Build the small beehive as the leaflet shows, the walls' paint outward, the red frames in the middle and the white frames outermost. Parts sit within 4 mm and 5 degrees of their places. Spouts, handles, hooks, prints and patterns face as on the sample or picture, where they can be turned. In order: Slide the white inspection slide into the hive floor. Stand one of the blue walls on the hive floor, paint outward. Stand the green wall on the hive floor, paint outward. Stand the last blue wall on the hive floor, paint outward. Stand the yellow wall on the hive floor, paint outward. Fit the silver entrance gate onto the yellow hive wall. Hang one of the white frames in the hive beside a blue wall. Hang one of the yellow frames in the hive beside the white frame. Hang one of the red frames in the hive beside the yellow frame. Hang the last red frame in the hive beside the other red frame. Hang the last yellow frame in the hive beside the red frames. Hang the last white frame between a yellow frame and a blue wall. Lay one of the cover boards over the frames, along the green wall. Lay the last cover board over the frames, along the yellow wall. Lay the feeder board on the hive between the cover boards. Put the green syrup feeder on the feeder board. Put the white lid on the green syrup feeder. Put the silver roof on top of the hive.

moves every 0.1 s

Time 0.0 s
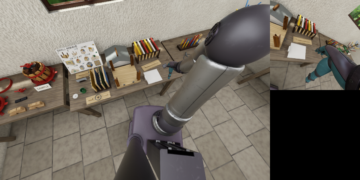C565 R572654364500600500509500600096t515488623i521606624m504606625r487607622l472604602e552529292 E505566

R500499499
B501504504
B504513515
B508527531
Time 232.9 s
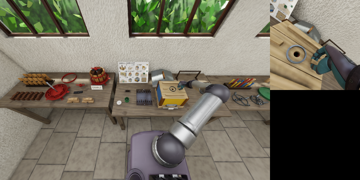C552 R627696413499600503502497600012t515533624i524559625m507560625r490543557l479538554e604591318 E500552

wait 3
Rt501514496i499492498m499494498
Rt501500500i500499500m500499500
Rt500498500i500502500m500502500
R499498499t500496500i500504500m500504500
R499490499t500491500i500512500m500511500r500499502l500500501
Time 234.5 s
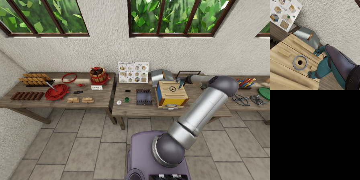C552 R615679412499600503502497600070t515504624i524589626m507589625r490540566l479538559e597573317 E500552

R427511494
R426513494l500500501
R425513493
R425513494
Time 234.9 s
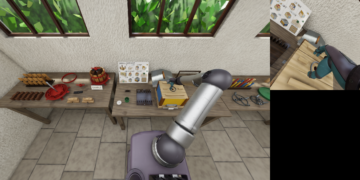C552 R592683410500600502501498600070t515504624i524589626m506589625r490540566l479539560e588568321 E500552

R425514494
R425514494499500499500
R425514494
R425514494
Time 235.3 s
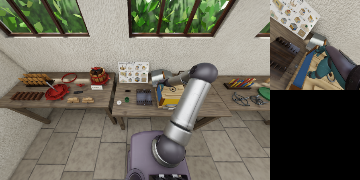C552 R569688409500600501501499600070t515504624i524589626m506589625r490540566l479539560e574565328 E500552

R426514494
R426514494500499500500
R426514494e445504518
R426514494e442506516
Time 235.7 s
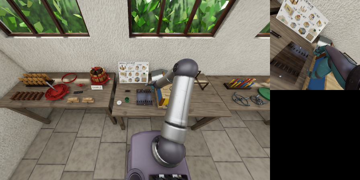C552 R546692407500600501500499600070t515504624i524589626m506589625r490540566l479539560e557565334 E500552

R426514494e438507513
R426515494499500500500e433509510
R425515494e430511506
R426516494e428514502
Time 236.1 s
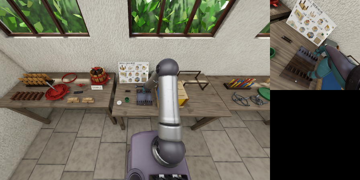C552 R523697406500600500500500600070t515504624i524589626m506589625r490540566l479539560e538568338 E500552

R427518494e428518499
R431525494e431525498
R435533495e435534499
R442543495500499500500e443543501
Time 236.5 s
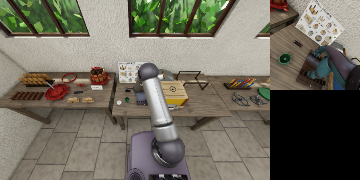C552 R501704404500600500500500600070t515504624i524589626m506589625r490540566l479539560e517574337 E500552

R447551495
R452555495
R455555495
R462548496
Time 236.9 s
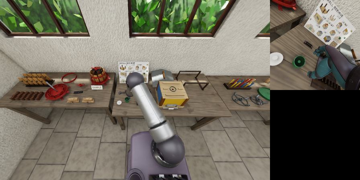C552 R485721403500600500500500600070t515504624i524589626m506589625r490540566l479539560e501590337 E500552

R470538497
R481524498
hold
hold
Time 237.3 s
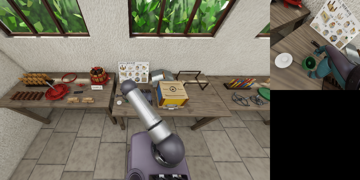C552 R477731402500600500499500600070t515504624i524589626m506589625r490540566l479539560e494601336 E500552

hold
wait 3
R503499499
R504499498
hold
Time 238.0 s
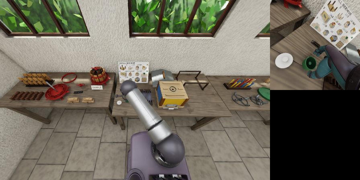C552 R477731403500600500499500600070t515504624i524589626m506589625r490540566l479539560e494601336 E500552

hold
hold
R501499499
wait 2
R501505501
R501510502
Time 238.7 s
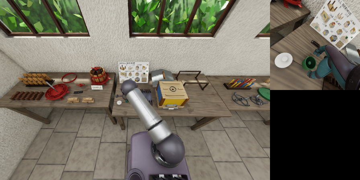C552 R478731403500600500500500600070t515504624i524589626m506589625r490540566l479539560e495601336 E500552

R501515502
R501517501
R501517500
R501516500
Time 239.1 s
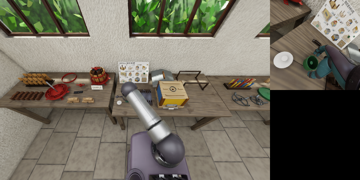C552 R478737403500600500499500600070t515504624i524589626m506589625r490540566l479539560e494608337 E500552

R501510499
R501506499
R501501499
hold
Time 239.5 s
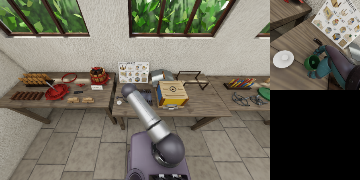C552 R478739403500600500500500600070t515504624i524589626m506589625r490540566l479539560e494609337 E500552

hold
R501499499500501501500t500506500i500497500m500495500
hold
Rm500495500
Rt500505500i500497500m500495500
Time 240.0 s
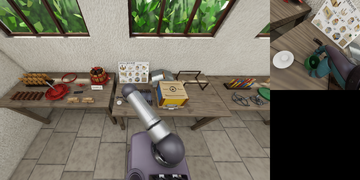C552 R478739404499600500500500600061t515510624i524586626m506584626r490540566l479539560e495609337 E500552

Rt500505500i500497500m500495500
Ri500497500m500495500
Rt500499500i500496500m500499500
Ri500496500
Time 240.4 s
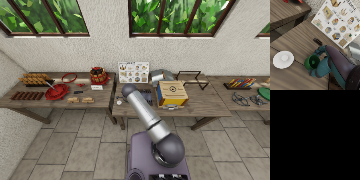C552 R478739404499600500500500600055t515512624i524583626m506581626r490540566l479539560e495609337 E500552

R502496499i500496500
R502492499i500495499
R503482499i500494499
R506471499t500504500i499499499m500498499
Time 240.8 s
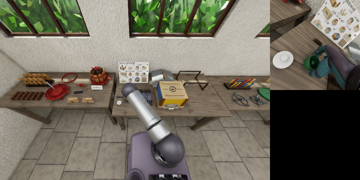C552 R478738403499600500500500600055t515510624i524578625m506580626r490540566l479539560e495607337 E500552

R514456500t501510500i499498500m500496499r500501498l500500498
R525446500t501516499i499496500m500494499r500500497l501500497
R539443501i500494500m500494499
R551447501i499492500m500493499r500500497l501501497
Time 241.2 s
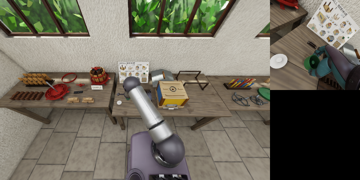C552 R483723404499600500500500600052t515513624i524580625m506580625r490540563l479539557e500593338 E500552

R561455502i499491499r500500497
R566462502i499492499l501500498
R569467503r500500497l500500498
R571469503
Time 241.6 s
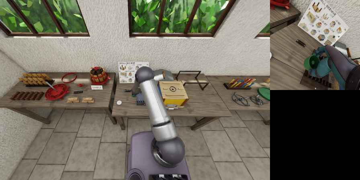C552 R502710405499600500501500600052t515512625i524579626m506579625r490540560l479539555e518579340 E500552

R572470503t500514498r500501497l500500498
R572471503
R572471503r500501498l500501498
R572471503
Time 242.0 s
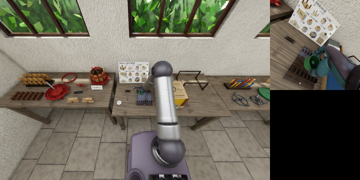C552 R524701406499600500500500600052t515512624i524579625m506579625r490541558l479540552e538571340 E500552

R572470504
R572471503r499501499l500501499
R572471503
R572471503
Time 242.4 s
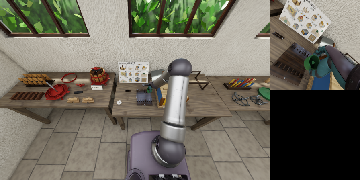C552 R546692408499600500500500600052t514512624i524579625m506579625r490542556l478541551e556566334 E500552

R572471503r500502499
R572471504
R573474504
R573477504
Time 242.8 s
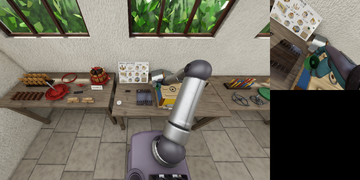C552 R568684410499600500500500600052t514512624i524579625m506579625r490543556l478541551e572563327 E500552

R574482503
R575489503e539512485
R575497503e538520489
R572505503e536526493
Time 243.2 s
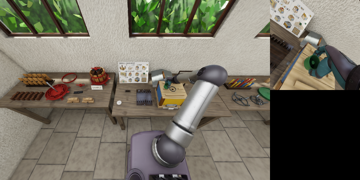C552 R591680411499600500500500600052t514512624i524579625m506579625r490543556l478541551e584566322 E500552

R562509503e532527495
R548510502e525525497
R530507500e516517499
Re508510500
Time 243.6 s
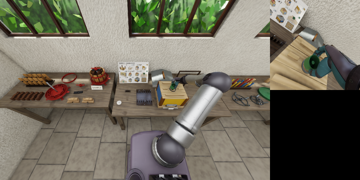C552 R608683412499600500500500600052t514512624i524579625m506579625r490543556l478541551e593573320 E500552

R505501499
R500500499500500499500
hold
hold
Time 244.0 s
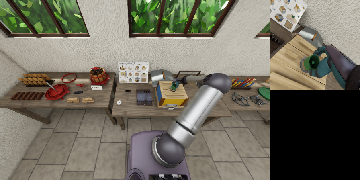C552 R610684412500600500500500600052t514512624i524579625m506579625r490543556l478541551e594574320 E500552

R498504499501500498500
R497510499502500496500
R496514499502499495500
R496515500
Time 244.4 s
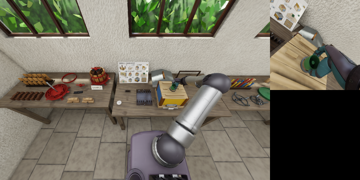C552 R609686412503600501500499600052t514512624i524579625m506579625r490543556l478541551e594575321 E500552

R497514500501500497500
R498512500
R499508499
hold
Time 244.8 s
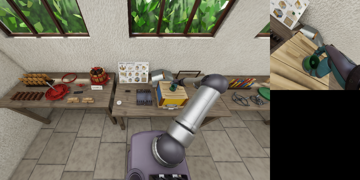C552 R609690413505600502500498600052t514512624i524579625m506579625r490543556l478541551e594577322 E500552

R500501499
R500500499
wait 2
Rt501507500i500497500m500497500
Rt500500501i500500501m500499500
Rt500498500i500502500m500502500
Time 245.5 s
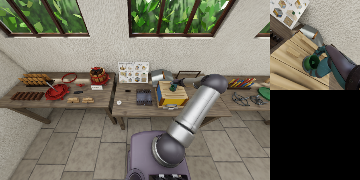C552 R609690413505600502500498600054t515511625i524580626m506579626r490543556l478541551e594578322 E500552

R500499499t500496500i500504500m500504500
R499493499t500493499i500509499m500509499r500499502l500499501
R499486499m500508500r500496504l501497503
R499481499t500497500i500505500r500499505l501498505
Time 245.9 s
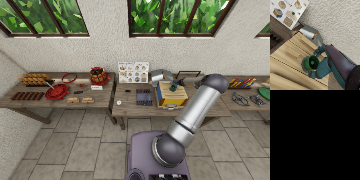C552 R609688413505600502500498600068t514505624i524588625m506588625r490541558l478539553e594577322 E500552

R499481499r500499503
R499486499r500501505
Rl500501503
Rt501500500
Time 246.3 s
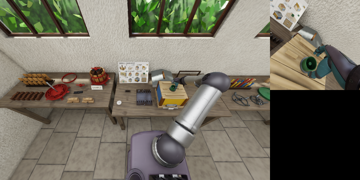C552 R609684413505600502500498600069t514505624i524589626m506589625r490541564l478539557e592573321 E500552

Rr500500502l500500503
hold
Rr500499501
Rr500499501
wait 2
R498499499
hold
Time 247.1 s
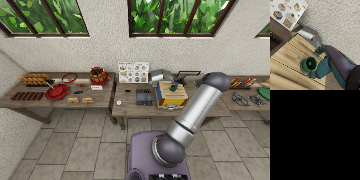C552 R609684413505600502500498600069t515505624i524589626m506589625r490540566l478539559e592573321 E500552

hold
hold
hold
R496488498t500512500i500489500m500488500
R492477498
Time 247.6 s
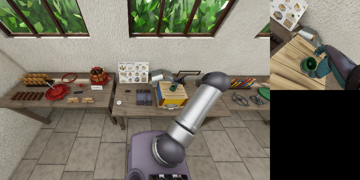C552 R608683413505600502500498600058t515510624i524583626m506583626r490540566l478539559e592573321 E500552

R480471496t500512500i500490500m500488500
R467475495t500510500i500488500m500488500
R450489493t500509500i500488500m500490500
R439503492t500509500i500493500m500494500
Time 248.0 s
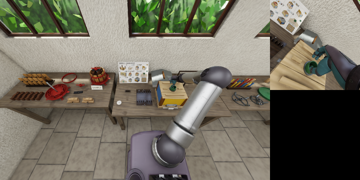C552 R598677412505600502500498600031t515523624i524569626m506569626r490540566l478539559e586565320 E500552

R432516491499500501500t500503500i500496500m500497500
R430523491
R429527491t500503499i499496499m500497499
R430529490t500502500i500499500m500499500
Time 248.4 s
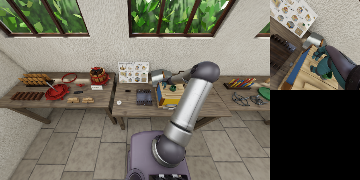C552 R576684409504600501500499600025t515526624i524566625m506566625r490540566l478539559e576563325 E500552

R430529490500500501500
R430529490
R430529490i500501500
R430530490
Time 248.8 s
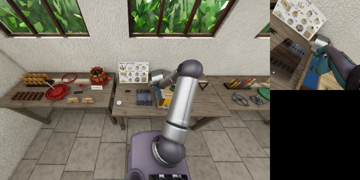C552 R555693406503600501500499600025t515527624i524567626m506567626r490540566l478539559e564565332 E500552

R430530491e455516522
R430530490e452519521
R430529491500500501500e450521519
R430529490e447522517
